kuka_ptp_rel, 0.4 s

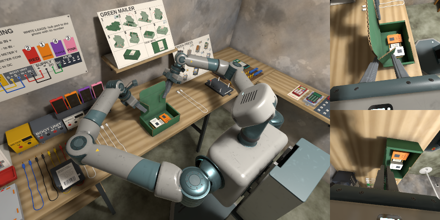R joints 87 37 -76 90 -72 77 -37, 652 -89 149, -3 53 -85, -100 -1 3, 6. L joints 93 38 -85 93 112 -71 -36, 641 84 148, -3 -52 -85, -100 0 3, 44. Torso joints 596. Base. Camera -64 485 951, 54 -45 -71, -62 -78 2

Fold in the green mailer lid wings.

R: PTP_REL {A1 0.01, A2 0.02, A3 0.00, A4 0.05, A5 -0.01, A6 -0.01, A7 0.04}
R: GRIP(0.3)
L: PTP_REL {A1 -0.17, A2 -1.46, A3 0.28, A4 -2.05, A5 -0.08, A6 -0.43, A7 -0.64}
L: GRIP(27.2)
